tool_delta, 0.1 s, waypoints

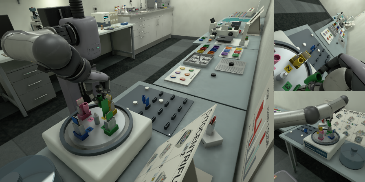R -128 265 397, 0 100 0, 58 0 81, 6, tips 13 27 104, 13 53 105, 6 37 55, -8 36 48. Base. Camera 489, -3 52 85, 100 5 0

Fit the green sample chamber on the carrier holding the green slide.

R495498515496500499494t501507498i501495498m500500500r500500500 B500500500
